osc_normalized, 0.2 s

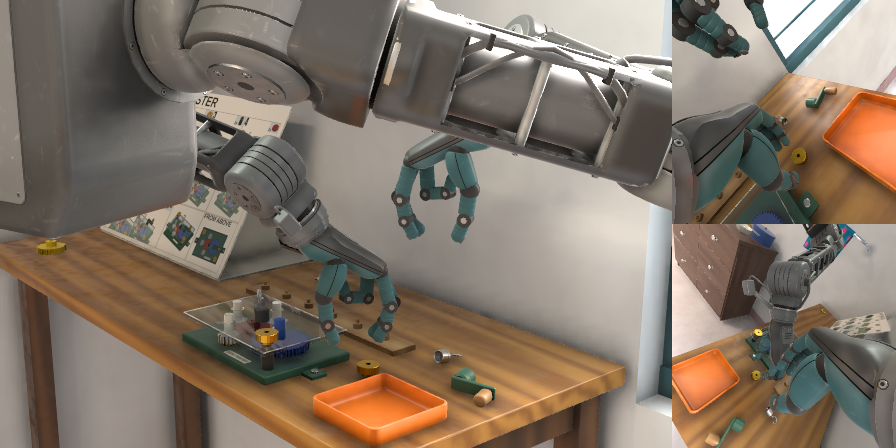R 442 -173 991, 0 -1 -100, -8 100 -1, 37, tips 15 21 124, 24 73 126, 6 73 125, -10 40 66. L 417 -78 854, -1 0 -100, -79 61 1, 40, tips 15 -20 124, 23 -74 125, 6 -74 125, -10 -40 66. Base. Camera -546 -700 1278, 80 54 -24, 56 -83 -1

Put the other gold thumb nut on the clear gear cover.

[0.055, -0.097, 0.062, -0.003, 0.001, -0.217, 0.22, 0.000, 0.000, 0.000, 0.000, 0.000, 0.000, 0.000, 0.000, 0.000, 0.000, 0.000, 0.000, -0.011, -0.048, -0.060, -0.006, -0.002, 0.015, 0.18, 0.000, 0.000, 0.000, 0.000, 0.000, 0.000, 0.000, 0.000, 0.000, 0.000, 0.000, 0.000, 0.000, 0.000, 0.000]
